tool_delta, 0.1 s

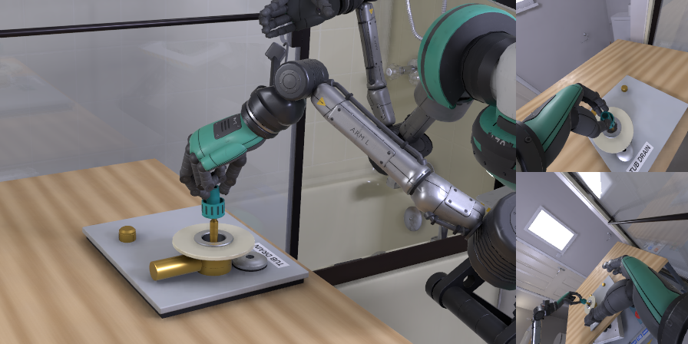R 79 262 1557, -16 13 -98, -98 11 18, 96, tips 15 -12 123, 21 106 124, 4 106 125, -13 107 122, -28 104 102. L -48 438 1137, -4 93 36, 99 0 11, 12, tips 15 -32 124, 23 -61 125, 6 -59 126, -10 -42 58, -22 -41 53. Camera 588, 1 34 94, 100 -4 0

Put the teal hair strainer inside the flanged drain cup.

R500500500 L496500510500500500488t501493499i500504499m500504499r500500500l500500500
